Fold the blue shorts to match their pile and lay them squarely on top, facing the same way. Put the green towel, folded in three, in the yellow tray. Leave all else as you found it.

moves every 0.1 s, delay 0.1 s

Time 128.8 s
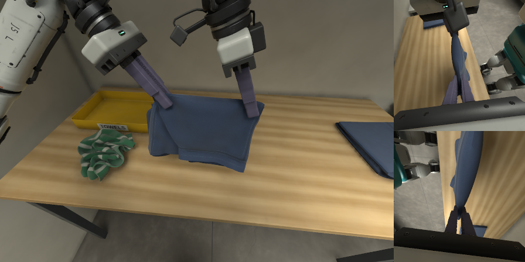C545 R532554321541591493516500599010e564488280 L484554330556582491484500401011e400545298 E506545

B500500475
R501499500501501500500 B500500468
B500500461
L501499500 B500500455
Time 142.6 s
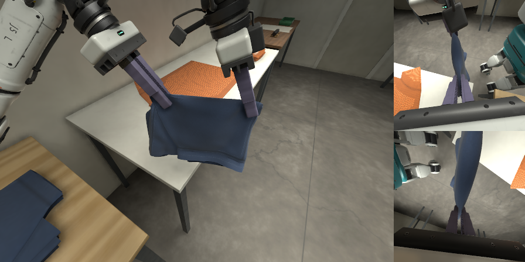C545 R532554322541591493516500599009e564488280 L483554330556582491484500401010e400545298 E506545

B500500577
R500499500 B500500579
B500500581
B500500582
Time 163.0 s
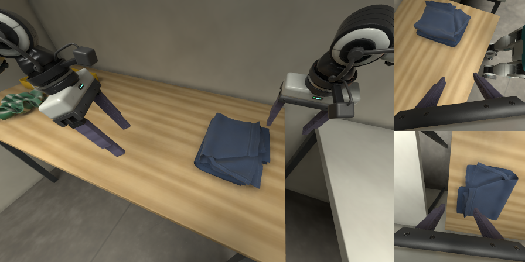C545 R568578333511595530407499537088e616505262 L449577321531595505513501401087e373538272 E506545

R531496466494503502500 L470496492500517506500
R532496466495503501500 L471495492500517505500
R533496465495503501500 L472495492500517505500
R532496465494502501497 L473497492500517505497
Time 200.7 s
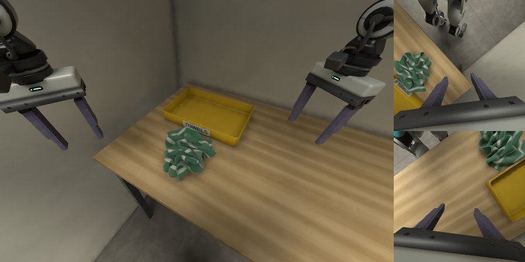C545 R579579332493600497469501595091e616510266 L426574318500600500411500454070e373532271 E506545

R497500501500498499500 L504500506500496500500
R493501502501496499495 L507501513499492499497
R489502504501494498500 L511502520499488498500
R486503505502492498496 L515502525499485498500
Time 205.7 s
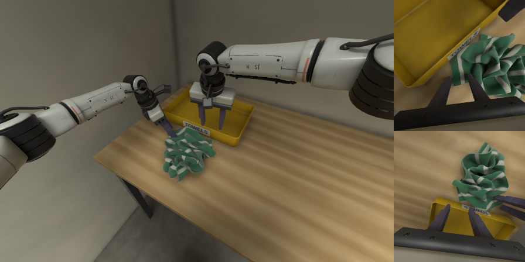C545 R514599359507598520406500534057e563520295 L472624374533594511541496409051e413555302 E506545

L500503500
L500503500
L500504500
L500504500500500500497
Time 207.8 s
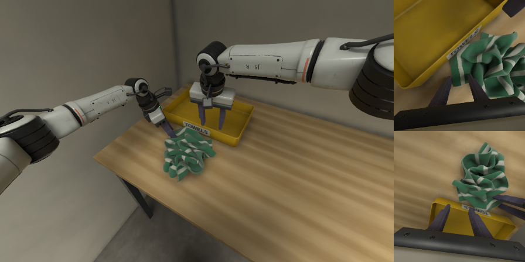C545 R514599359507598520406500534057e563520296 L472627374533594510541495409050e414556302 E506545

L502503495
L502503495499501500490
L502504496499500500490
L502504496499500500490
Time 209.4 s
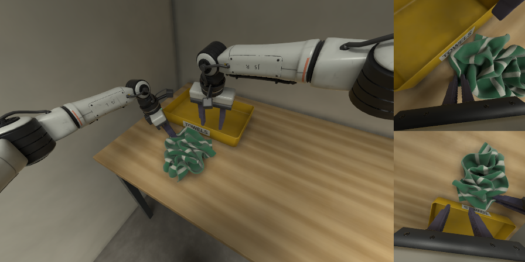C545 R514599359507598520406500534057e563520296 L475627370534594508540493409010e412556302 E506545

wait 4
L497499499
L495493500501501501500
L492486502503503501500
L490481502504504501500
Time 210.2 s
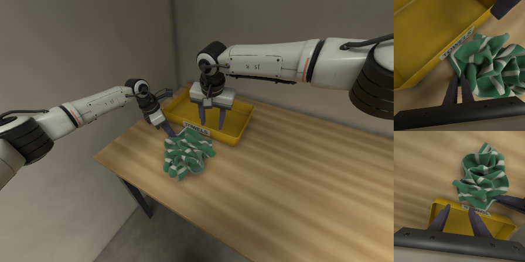C545 R514599359507598520406500534057e563520295 L474625370533594508540494408010e411556301 E506545

L488482502503505501500
L486485502502506502500
L485488501501507502500
L484489501500509502500
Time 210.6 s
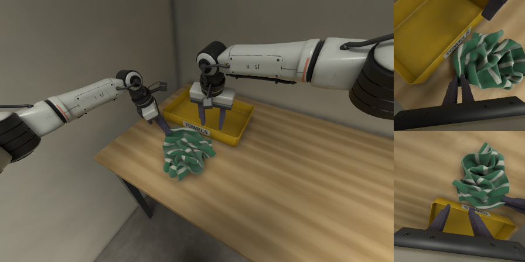C545 R514599359507598520406500534057e563520295 L469618371532594510533499405010e407552300 E506545

L482490502499510502500
L481492502499509502500
L479493502500509503500
L477493502500509503500
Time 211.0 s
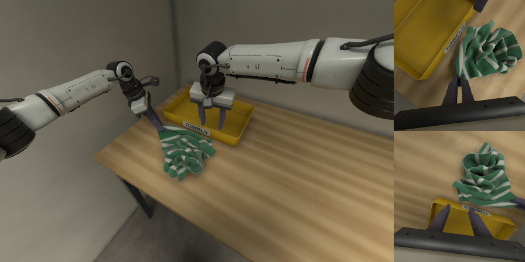C545 R514599359507598520406500534057e563520295 L461614371531595505519499402010e406549301 E506545

L476495503499509503500
L476497503499509502500
L480498502500508502500
L484499502500505502500
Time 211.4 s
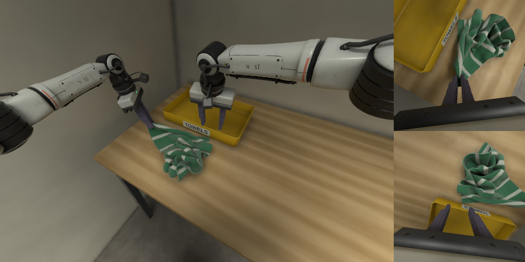C545 R514599359507598520406500534057e563520295 L450611372528596501505499400011e407547301 E506545

L491500501
hold
hold
hold
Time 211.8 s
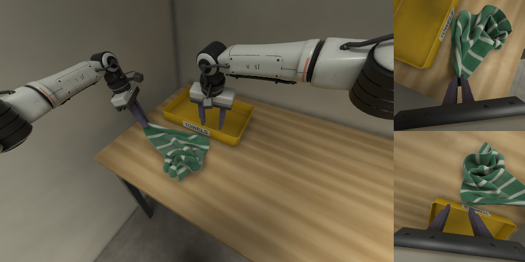C545 R514599359507598520406500534057e563520295 L446611373526597499501499400011e407546301 E506545

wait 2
R495504502500499500496
R490508505501499500491 L500500500500501500500
R485513507501498500500
R483516508501497499490
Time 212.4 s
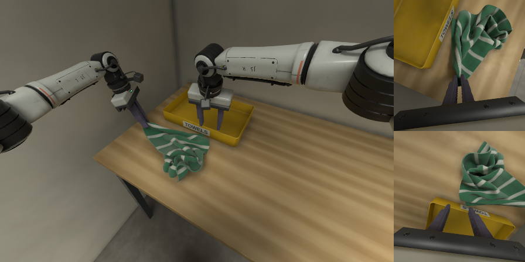C545 R512601360507598520406500534053e561522296 L446611373526597499500499400011e407546301 E506545

R484519508501497499500
R486520507502497500495
R489520506502497500500
R492520505501497500500
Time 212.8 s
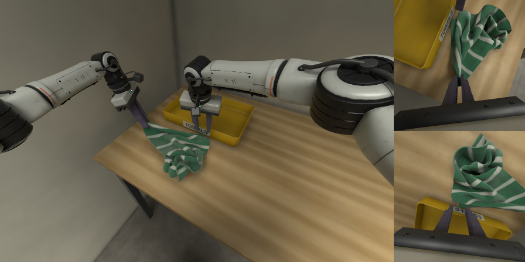C545 R505609364507597522404500530038e552528296 L446611373526597499500499400011e407546301 E506545

R495522503501498500500
R498522501501498500500
R500518500
R500513501501500500497
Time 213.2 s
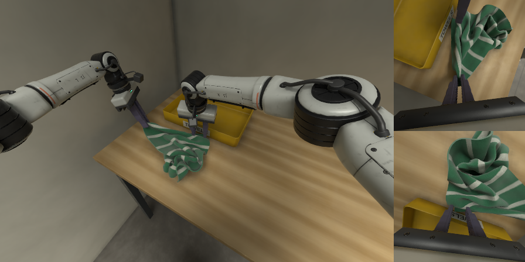C545 R503618365506597523403500526038e549535296 L446611373526597499500499400011e407546301 E506545

R500507500
R500502500
R500500500
hold
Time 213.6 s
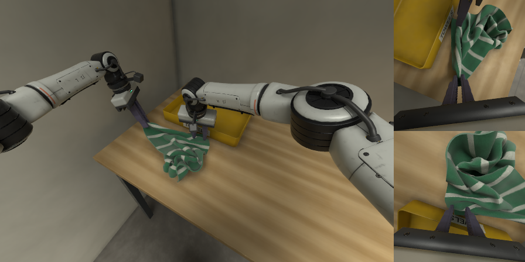C545 R503622365506597524403500526035e548537296 L446611373526597499500499400011e407546301 E506545

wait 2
R500500500
R500502500
R500503500
R500503500
R500503500
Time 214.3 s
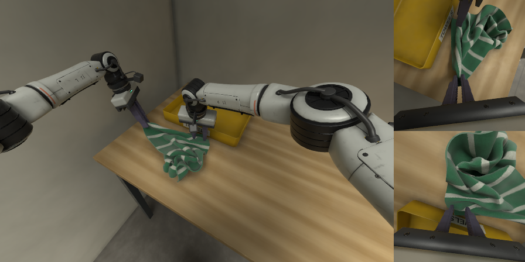C545 R503622365506597524403500526035e548537296 L446611373526597499500499400011e407546301 E506545

R500504500
R499504500
R499504500
R500504500
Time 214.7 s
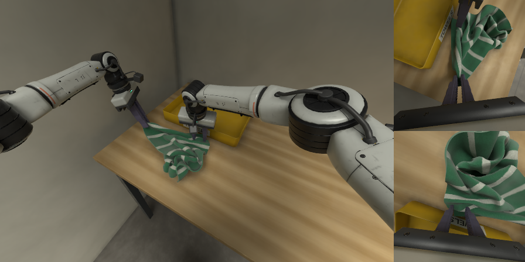C545 R503624365506597524403500526035e548538296 L446611373526597499500499400011e407546301 E506545

R501504500
R500505500499500500500
R500505500
R500504499
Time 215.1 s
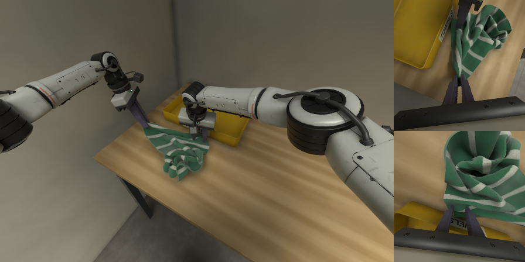C545 R503625365506597523403500526035e547539296 L446611373526597499500499400011e407546301 E506545

R500505499
R500506500
R500500500
hold
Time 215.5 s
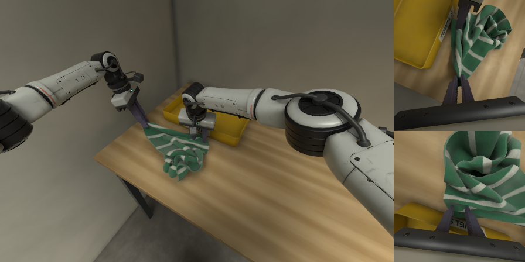C545 R503626366506597523403500526035e547539296 L446611373526597499500499400011e407546302 E506545

hold
hold
hold
hold
R499501495
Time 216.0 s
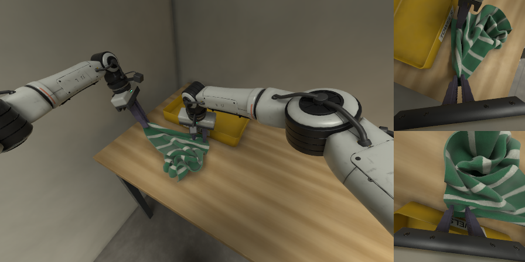C545 R503625365506597523403500526035e547539296 L446611373526597499500499400011e407546301 E506545

R498501491
R497502489
R497502489
R497502489
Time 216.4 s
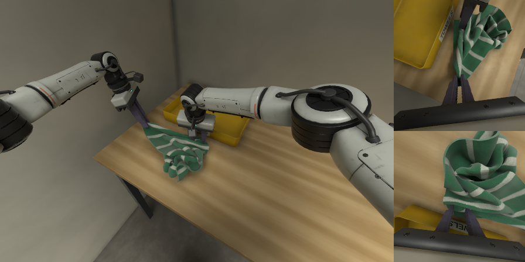C545 R502625362506597524403500526035e549537297 L446611373526597499500499400011e407546301 E506545

R498502489
R497502489
R497502489
R497502489
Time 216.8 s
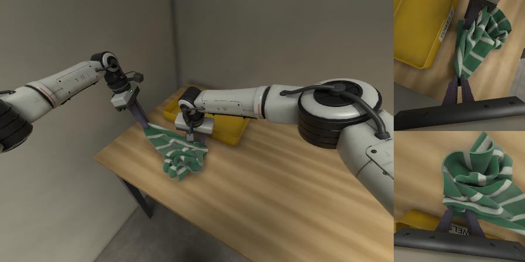C545 R500625358506597524403500526035e551536297 L446611373526597499500499400011e407546301 E506545

R498502489
R499502493
hold
hold
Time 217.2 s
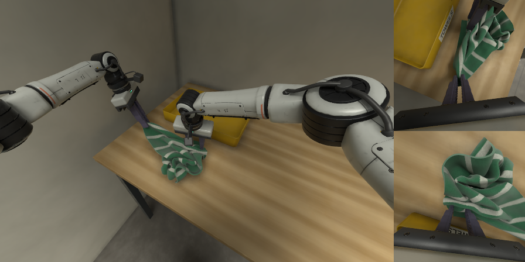C545 R500625355506597524403500526035e552534297 L446611373526597499500499400011e407546301 E506545

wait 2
R499499496
R498497493
R497497491
R496498489
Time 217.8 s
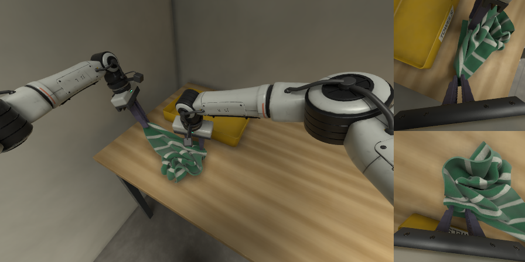C545 R499624353506597523403500526035e553533297 L446611373526597499500499400011e407546301 E506545

R495498488
R495499488
R495499487
R495499486
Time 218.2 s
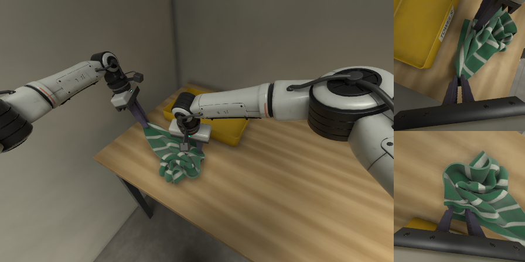C545 R497624347506597523403500526035e553531297 L446611373526597499500499400011e407546301 E506545

R495500485
R495500485
R495500488
R496500491
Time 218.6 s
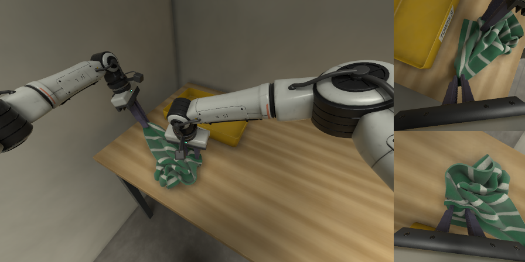C545 R495623341506597523403500526035e554529297 L446611373526597499500499400011e407546301 E506545

R498500495
hold
hold
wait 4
R501494501500500500503
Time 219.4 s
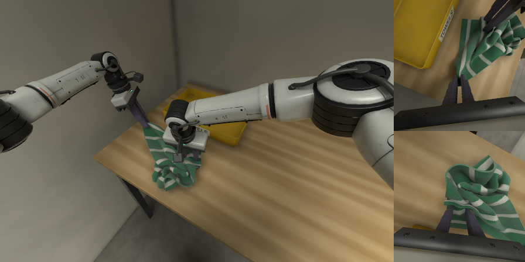C545 R494623339506597523403500526035e553529297 L446611373526597499500499400011e407546301 E506545

R502487502500500501505
R502482504500501501500
R503482505499504501500
R502484506498509502500
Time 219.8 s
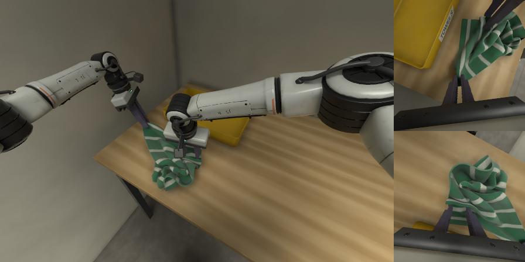C545 R494619340506597523404499527040e555526296 L446611373526597499500499400011e407546301 E506545

R503488506497514502500
R503490505496516503500
R502490505496516503503
R503491506496516503500
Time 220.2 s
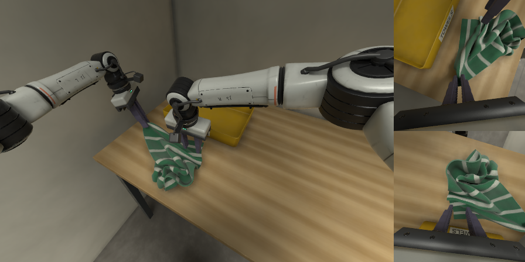C545 R496613343506598518410497544040e555525296 L446611373526597499500499400011e407546301 E506545

R502492505497516503504
R502493506497516503500
R502493507497515503505
R502494506496515504500
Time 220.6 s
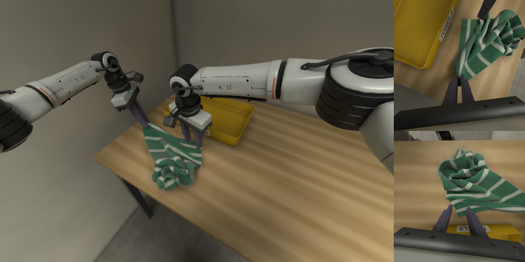C545 R497609345505599511424497565044e554526296 L446611373526597499500499400011e407546301 E506545

R501495507496516504500
R502496507497516503500
R501496507497516503500
R501497507496516503503
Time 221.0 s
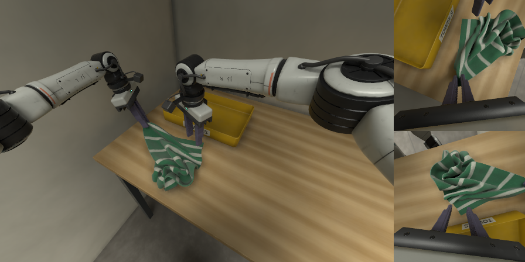C545 R497606348501600504442497582045e553527296 L446611373526597499500499400011e407546301 E506545

R501498508497515503500
R501499507498512502500
R501500504498509502500
R500500502
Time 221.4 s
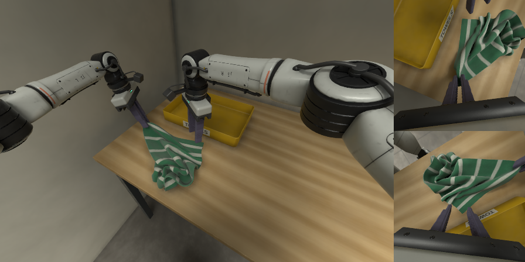C545 R498605351497600499462500592048e550529296 L446611373526597499500499400011e407546301 E506545

hold
hold
hold
R501500501500504501500
R501501501500507503500
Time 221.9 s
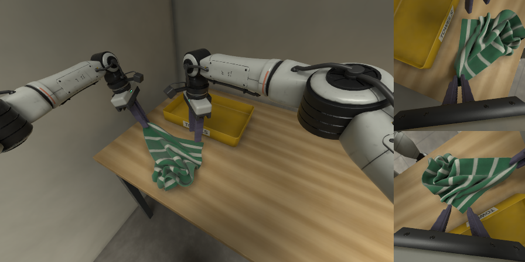C545 R498605352496600498465500594048e549530296 L446611373526597499500499400011e407546301 E506545

R501502502499510506500
R502503502498513507500
R502505503499515508500
R501507503499515508500
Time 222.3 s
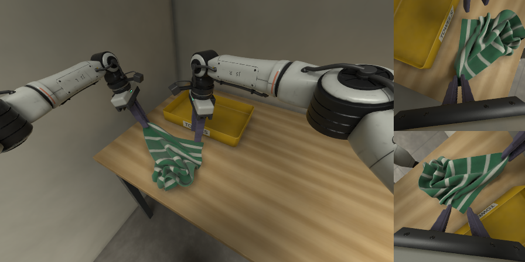C545 R499606353490599498477499597048e555531297 L446611373526597499500499400011e407546301 E506545

R502508503498515507500e517502499
R502509503498514507500
R501510504499514508500
R501511504499515508500
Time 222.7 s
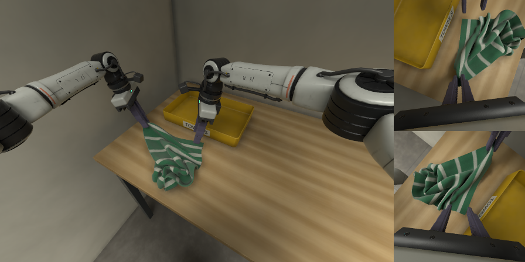C545 R499610354477597500503501600048e562532297 L446611373526597499500499400011e407546301 E506545

R501511505499514507500
R501513505499513507500
R501518505
R503521505500502501500
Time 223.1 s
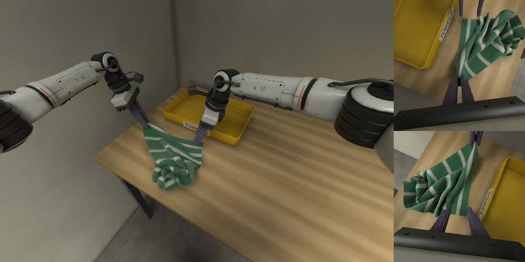C545 R500615356467594505524504597048e569536297 L446611373526597499500499400011e407546301 E506545

R501519503
R501515503
R501508502
R501503500
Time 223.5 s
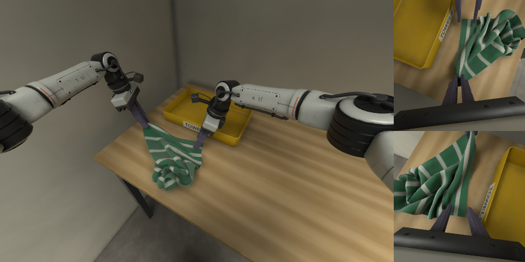C545 R500623358466594505526504596048e568542296 L446611373526597499500499400011e407546301 E506545

hold
hold
hold
R500501500
R500502500
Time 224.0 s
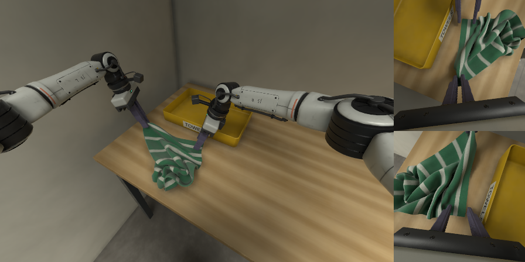C545 R501624358466594505526504597048e568542296 L446611373526597499500499400011e407546301 E506545

R500503500
R500504500
R500504500
R500503500
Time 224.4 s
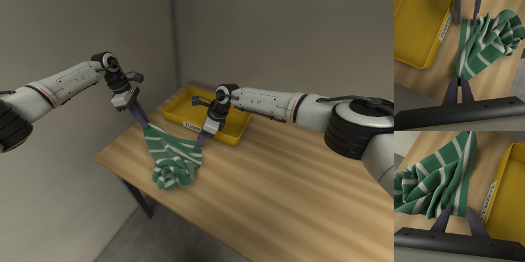C545 R501626358466594505526504597048e568543296 L446611373526597499500499400011e407546301 E506545

R500503501
R500503500
R499503500
R500504500
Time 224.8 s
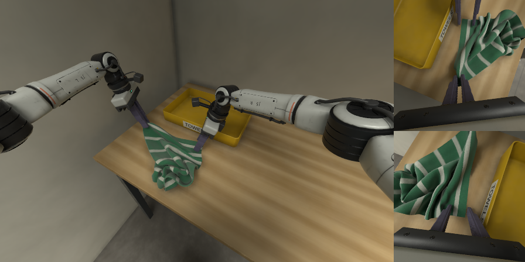C545 R501627358466594505526504597048e567544296 L446611373526597499500499400011e407546301 E506545

R500504500
R500505500
R500500500
hold
